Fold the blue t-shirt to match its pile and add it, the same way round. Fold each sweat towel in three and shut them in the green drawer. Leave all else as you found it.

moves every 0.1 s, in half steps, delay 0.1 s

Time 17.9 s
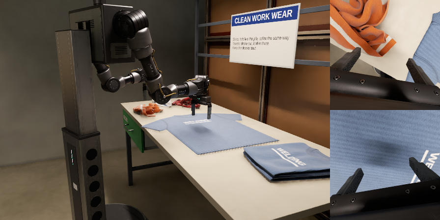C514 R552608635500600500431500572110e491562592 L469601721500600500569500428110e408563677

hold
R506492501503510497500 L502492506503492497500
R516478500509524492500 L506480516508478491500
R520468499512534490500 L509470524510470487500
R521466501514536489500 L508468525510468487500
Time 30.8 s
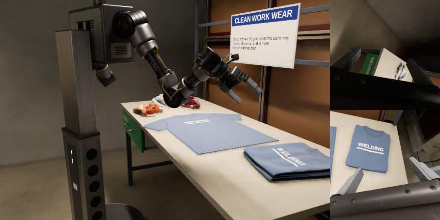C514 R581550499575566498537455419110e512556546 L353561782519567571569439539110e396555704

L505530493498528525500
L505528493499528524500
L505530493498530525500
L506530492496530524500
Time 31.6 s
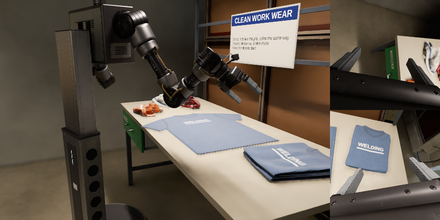C514 R581550499575566498537455419110e512556546 L355574779522577560595470504110e396558700

L505528493499532521500
L506530492499532521500
L505530493499532521500
L505530493499532521500
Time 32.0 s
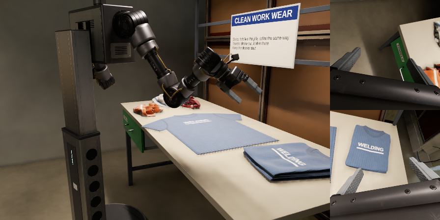C514 R581550499575566498537455419110e512556546 L356579778523581555597483484110e396559698

L504528492499532521500
L505528491500532518500
L506530492500534518500
L505530493499534521500
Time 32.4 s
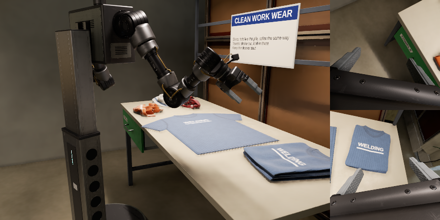C514 R581550499575566498537455419110e512556546 L358586776523585548591499459110e396560696

L505530493498534520500
L505528493500534518500
L504528492500534518500
L505530491500534518500
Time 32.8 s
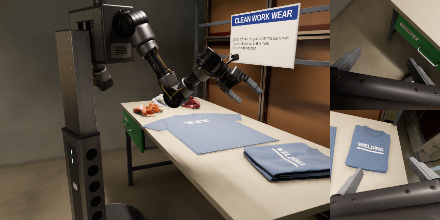C514 R581550499575566498537455419110e512556546 L359592774522588542577511437110e394561694

L505530493500534516500
L505528493500536516500
L505528493498536517500
L504530492498536517500
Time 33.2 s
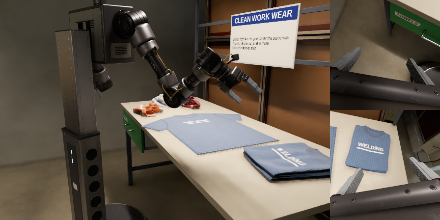C514 R581550499575566498537455419110e512556546 L360598773521591537560518422110e393562692

L504528492500536516500
L505528493499536514500
L505528493499536514500
L505528493499536514500
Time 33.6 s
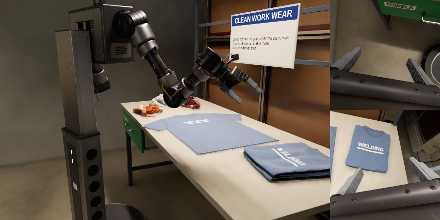C514 R581550499575566498537455419110e512556546 L361604772519593530534523409110e390564689

L505528493499536514500
L504528492497534513500
L501518494499522508500
hold
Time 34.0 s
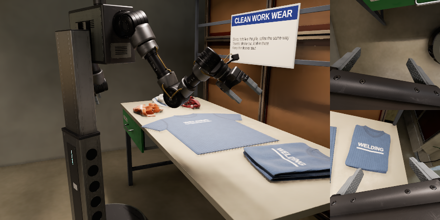C514 R581550499575566498537455419110e512556546 L362610770517596524507523403110e387565688

hold
hold
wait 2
L497500500
hold
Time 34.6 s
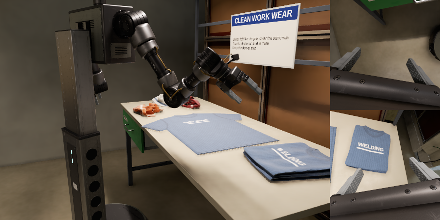C514 R581550499575566498537455419110e512556546 L362611770516596524504524403110e386565687

hold
hold
R496522501499500508480 L534494488498510501480
R493542504497500515500 L569488474497520505500
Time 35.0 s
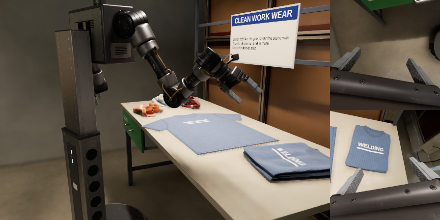C514 R581551499575567498537455419110e512556546 L362610770516596524503524403110e386565687

R493554504497500518500 L586486465496524508500
R494554502497500518500 L587486464496526508500
R493552504497500521500 L586488465495526507500
R491550505497498521500 L584488467495524507500
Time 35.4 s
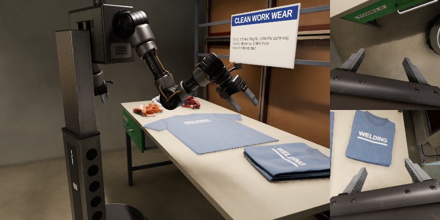C514 R580560499566575496542458420090e508559546 L377608764515597519487521403090e388567679

R488550505495498519500 L581486469497524505500e495506475
R488550505497500518500 L585486468497524505500e496504480
R491552505497500518500 L585486468495524507500
R493552504497500518470 L583488468495524507470
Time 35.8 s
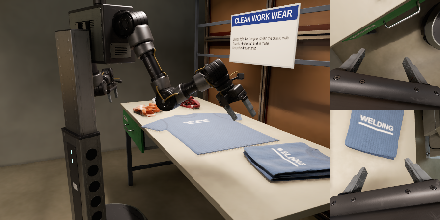C514 R578572500553584494549463421090e503560543 L397605756512598513467517407090e388569674

R490548503498498520500 L581496466494522505500
R487544503501500520500 L581504466495520504500
R487544503502500519500 L581508466497518505500
R487544503503500516500 L582508464497516505500
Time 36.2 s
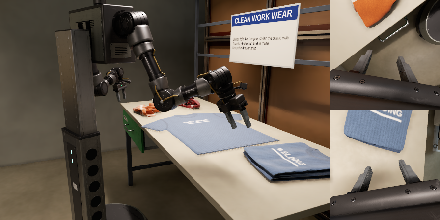C514 R576583501541591494554470421060e501561541 L414604749509599508453512413060e388569672

R485546504501500517500 L582508464495516504500
R487546506502500519500 L581508466495518504500
R487544503502500519500 L581508466495518504500
R487542503502500519500 L581508466497516505500
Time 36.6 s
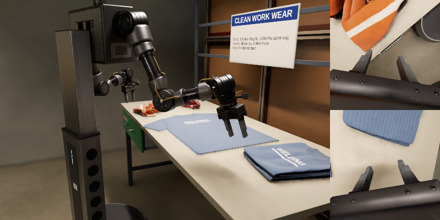C514 R573592502529596495558479421060e500561539 L431606742506600505442507419060e390568673

R487544503501500517500 L582506464497516505500
R487544503501500517500 L581506466495518504500
R488544505502500519500 L581508466495518504500
R490538503503500516500 L575506469497516505500
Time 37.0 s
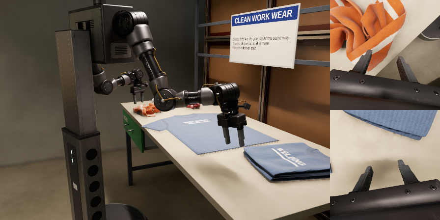C514 R570602502516599496560487421060e501560539 L448608734502600501432502427060e396566676

R491524502500500510500 L547504479
hold
R497500500500500500500 L500500500499500498500
hold
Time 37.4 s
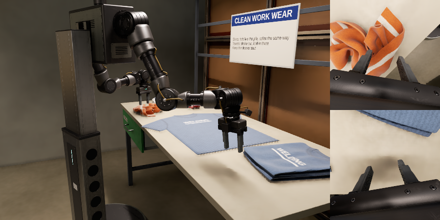C514 R569606503509600497561492421060e502559538 L457608731500600500428500431060e401565678

hold
L500500500 B500500499
B500500491
B500500477
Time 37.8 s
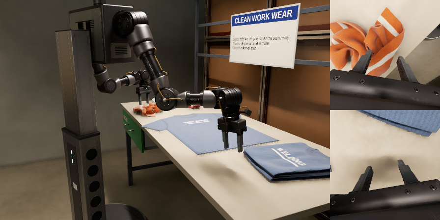C514 R569606503510599497560492421060e502559539 L457608731500600500428500431060e401565678

R497498497 B500500460
L502498499 B500500446
R499500496 L503498497 B500500436
R499502496 B500500431
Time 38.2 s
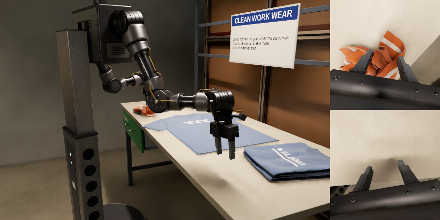C514 R555606482509599496550492414060e495559529 L474608723500600500420500441060e410565678

B500500431
B500500435
B500500444
R500498503 B500500456
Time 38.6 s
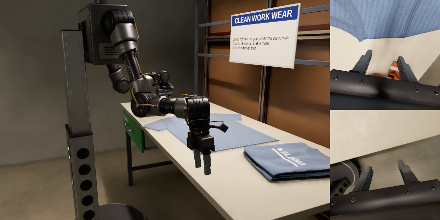C514 R529606455508599494532492405060e480559512 L497608707500600500409500458060e426564676

B500500471
R503498503 B500500487
R504498505 L498502504
hold
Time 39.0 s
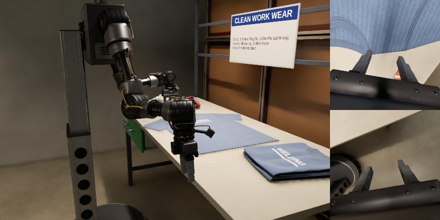C514 R518606447508599494525492403060e471560506 L505608700500600500407500465060e433564674

hold
hold
L499498498
hold
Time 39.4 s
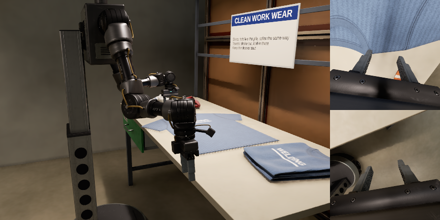C514 R518606447508599494525492403060e471559506 L505608701500600500407500464060e433565674

hold
hold
R512502534500484500500
R526504566500470503500 L500502500
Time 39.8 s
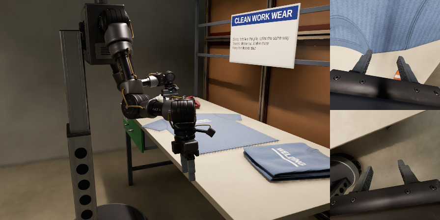C514 R519606447508599494525492403060e471559506 L505608701500600500407500464060e433565674

R532506583500462503500 L498504501
R534504581500462503500
R533506584500462503500 L498504501
R532506583500462503500 L498504501
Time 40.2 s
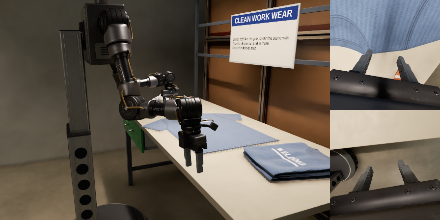C514 R525607462507600495548492412060e468563511 L504609701500600500407500464060e433565674

R532506583501462502500
R534504581501464502500 L498502501
R534504581501464502500 L500504500
R534506581500462503500 L500504500
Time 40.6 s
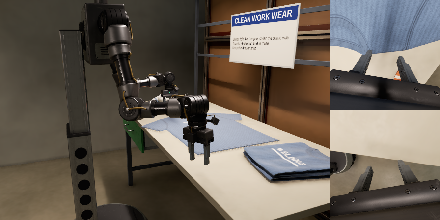C514 R532608482506600497572493431060e466565516 L504610701500600500407500464060e432565674

R532506583500462503500 L500504500
R532506583503462503500 L498502501
R531504581503462503500 L498502501
R532504580501462502500 L498502501
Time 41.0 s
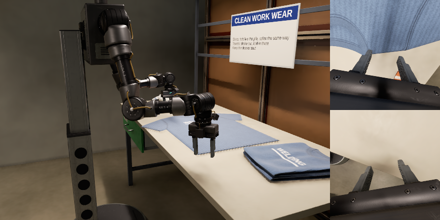C514 R538609497505600498587495450060e468566521 L504610701500600500407500464060e432565674

R532504580500462503500 L500504500
R532506583500464503500 L500504500500498500500
R532506583501464502500 L500504500
R532506583501462502500 L498502501
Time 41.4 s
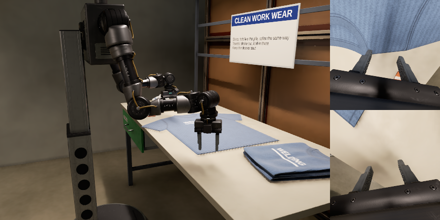C514 R546611516502600499598497479060e471566526 L504611701500600500407500464060e432565674

R532504580501462502500 L498502501
R532504580500462503500 L498504501
R532504580500462503500
R532506580501464502500 L497506500
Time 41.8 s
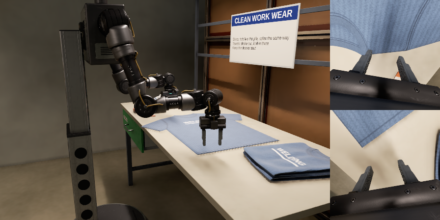C514 R552612533501600500600499506060e477565533 L504612701500600500407500464060e432565675

R530522574501468502500 L498522501
R529538569500472500500 L498538501
R528546565500476500500 L498546501
R526542559502478499500 L498544501
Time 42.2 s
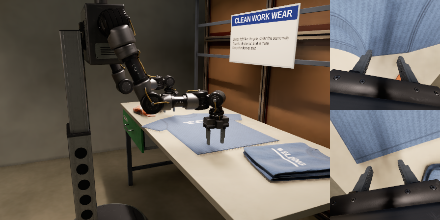C514 R559617548499600500596501529060e483564543 L504617702500600500407500464060e431565675

R515526537502486499500 L498528501
R506510513
R500500500
hold
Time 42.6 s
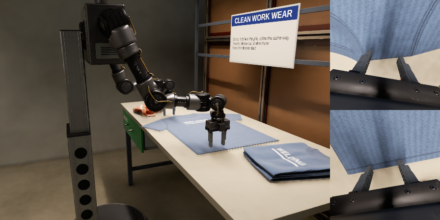C514 R562622555500600500593500537060e486562550 L504622702500600500407500463060e431565676

hold
hold
R502510499 L503510500
R502520499 L502520499
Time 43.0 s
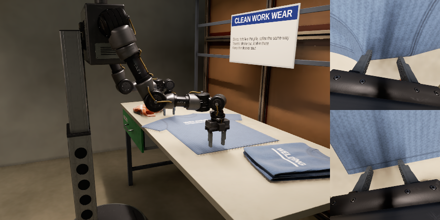C514 R561622554500600500593500536060e486562550 L503622702500600500407500464060e430565676

R500524500 L502524499
R500522500499500498500 L502522499
R499514498 L501514502
hold
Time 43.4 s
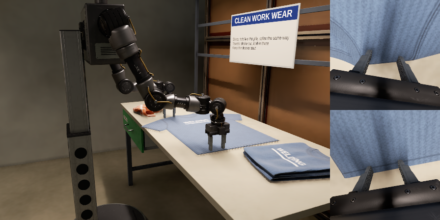C514 R562627554500600500593500536060e486562551 L504627701500600500407500464060e431565677

L500500500
hold
R500500500
hold
R500502500 L500502500
R500504500 L500504500
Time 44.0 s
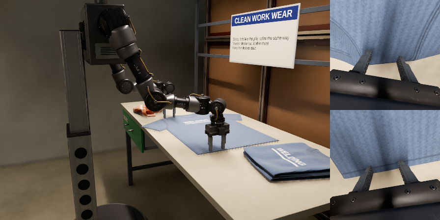C514 R562627554500600500593500536060e486562551 L504627702500600500407500464060e431565677

R500506500 L500506500
R500506500 L500506500
R500508500 L500508500
hold
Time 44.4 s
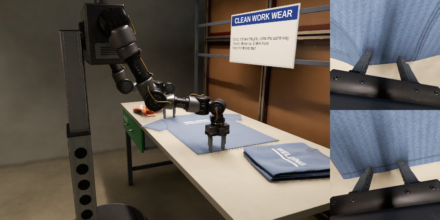C514 R562628554500600500593500536060e486562552 L504628702500600500407500464060e431565677

hold
L500506500
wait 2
R500508500500500500490 L500508500500500500490
R500506500500500500490 L500508500500500500490
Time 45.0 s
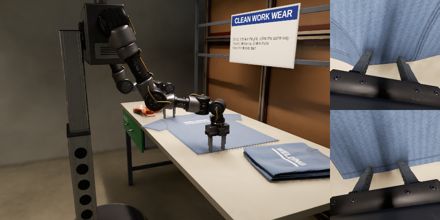C514 R562628554500600500593500536060e487562552 L504628702500600500407500464060e431565677

R500506500500500500490
R500508500 L500506500500500503503
R500508500500500500503
hold
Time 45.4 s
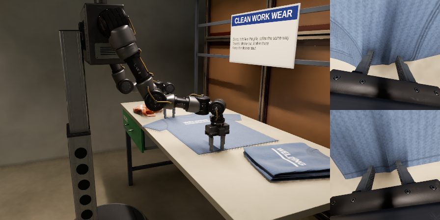C514 R562628554501600500593500536053e487562552 L504628702500600500407500464053e431565677

R500506500500500500490 L499508498500500500490
R500506500500500500490 L499508498500500500490
R500508500500500500490 L500508500500500500490
R500508500500500500503 L500506500
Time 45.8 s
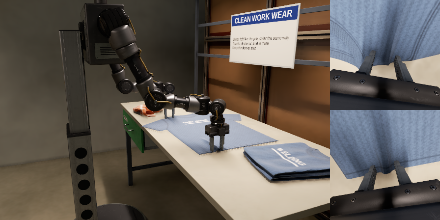C514 R562628554501600499593500536043e486562552 L504628702501600500407501464043e431565677

L500508500500500503503
R500506500
R500506500501500502490 L500508500500500500495
R500508500501500502490
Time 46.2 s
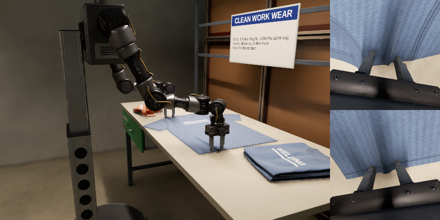C514 R562628554500600499593500536046e486562552 L504628702500600500407500464046e431565677

R500508500500500500496 L497506500
R500508500500500500503
R500506500500500500492 L500508500500500503492
R500508500500500500490
